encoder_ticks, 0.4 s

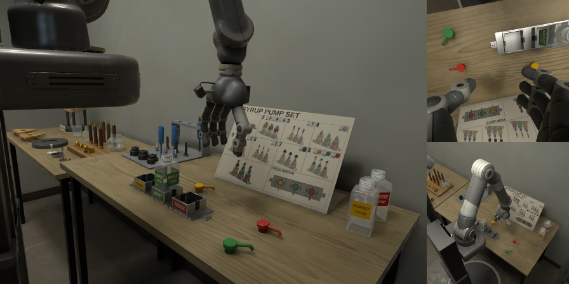R joints -16 27 -10 134 14 23 -108, 434 53 201, 0 3 -100, -1 100 3, 81, tips 0 -53 175, 30 51 178, 0 51 178, -30 51 178. Torso joints 924. Base. Camera 1 -557 381, 53 82 -23, 84 -54 3
1863,2359,1930,3572,2206,2311,821,81,0,-53,175,30,51,178,0,51,178,-30,51,178,924,0,0,2048

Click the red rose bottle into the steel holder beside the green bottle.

1958,2408,1884,3456,2189,2401,745,81,0,-53,175,30,51,178,0,52,178,-30,51,178,924,0,0,2048
